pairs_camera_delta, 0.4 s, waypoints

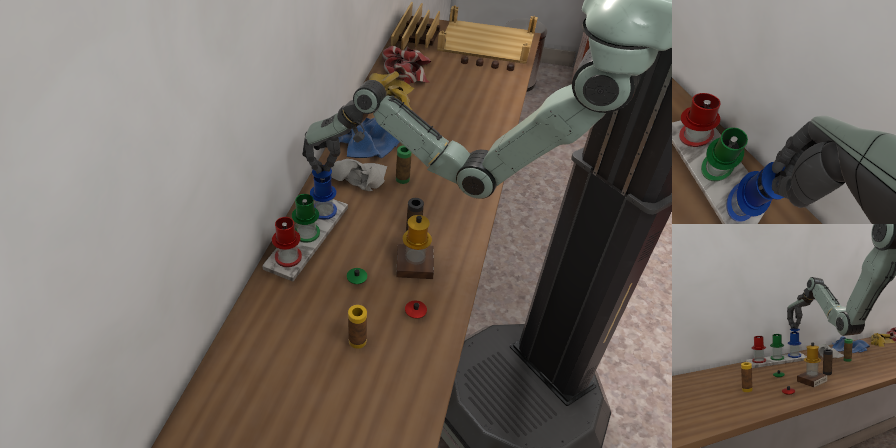R -38 -165 1783, 0 71 71, -98 -13 13, 4, tips 20 44 148, 31 65 150, 8 69 150, -13 51 67. Base. Camera 2180, -3 -71 -70

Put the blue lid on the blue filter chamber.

position x=+1 y=+10 z=+6 rotation rx=-0.1 ry=-0.7 rz=+0.0 grip=-4 thumb thumb_x=+1 thumb_y=+9 thumb_z=-3 index index_x=-1 index_y=-3 index_z=-1 middle middle_x=+0 middle_y=-4 middle_z=-2 ring ring_x=+0 ring_y=-1 ring_z=+1
